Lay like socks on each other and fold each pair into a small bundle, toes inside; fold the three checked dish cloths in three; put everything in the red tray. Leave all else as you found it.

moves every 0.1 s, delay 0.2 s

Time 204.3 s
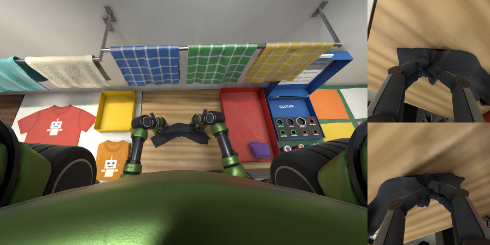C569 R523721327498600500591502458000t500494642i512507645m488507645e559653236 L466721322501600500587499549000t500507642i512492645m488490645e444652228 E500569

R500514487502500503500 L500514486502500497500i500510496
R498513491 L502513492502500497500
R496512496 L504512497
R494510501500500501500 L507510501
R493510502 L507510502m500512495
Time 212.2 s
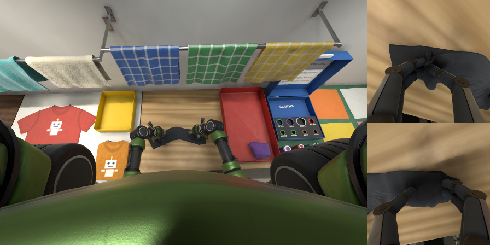C569 R525734317502600500598498479052t500465646i512535646m488534646e560653233 L463733314505600503587495549001t500506642i512487645m488489645e446650223 E500569

hold
R501502499499500500500
hold
Rt500500499
hold
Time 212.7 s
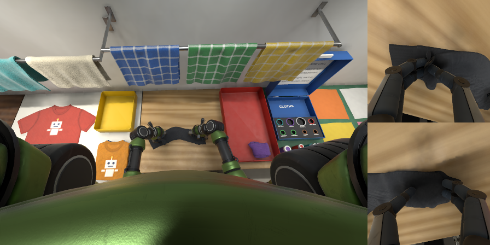C569 R525734317501600500598499479053t500465646i512535646m488534646e560653233 L463733314505600503587495549001t500506642i512487645m488489645e447650223 E500569

Rm500501500
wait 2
Rm500499500
R499502499t500508499i500494499m500493499
R498502500t500516497i500488498m500488498
R498502500t500520496i500484497m500484497
R498502500t500517496i500485497m500486497
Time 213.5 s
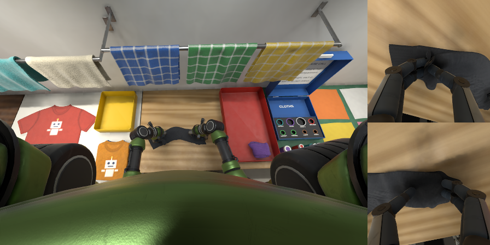C569 R525735317501600499598499479047t500468644i512532646m488531646e560653233 L463733314505600503587495549001t500506642i512487645m488489645e446650223 E500569

R498501500t500512497i500489498m500489498
R497501500t500505500i500494500m500494500
Rt500499502i500499501m500498501
R498501500t500497503i500501502m500500502
R498502500t500495503i500503502m500503502
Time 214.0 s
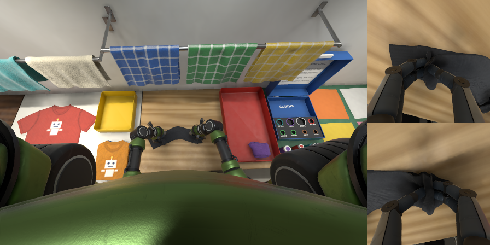C569 R524735317501600499598498479011t500487641i512515643m488515643e560653234 L463733314505600503587495549001t500506642i512487645m488489645e446650223 E500569

R497502500t500493503i500504502m500505502
R497503500t500492503i500505502m500506502
R497503500t500496502i500503501m500502501
R498503500t500501500i500498500m500498500
R498503500t500507498i500493498m500493498
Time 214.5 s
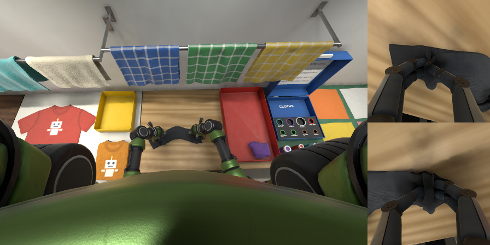C569 R523735318501600499598499479019t500483643i512519645m488518645e560653235 L463733314505600503587495549001t500506642i512487645m488489645e446650223 E500569

R498502500t500513495i500488496m500488496
R498502499t500513494i500488496m500488496
R498502499t500510496i500491497m500490497
R498501499t500508497i500493498m500492498
R498501499
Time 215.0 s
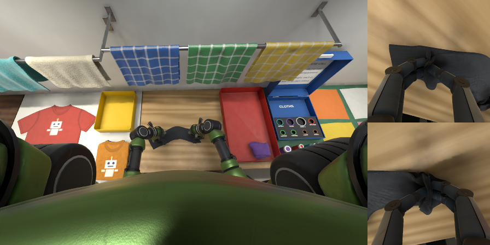C569 R522735318501600499598498479003t500491641i512511643m488511643e560653235 L463733314505600503587495549001t500506642i512487645m488489645e446650223 E500569

R498502500t500509497i500493498m500492498
R497502500m500491497
R497502500i500492498
R497503500t500509496
Rt500510496m500490497
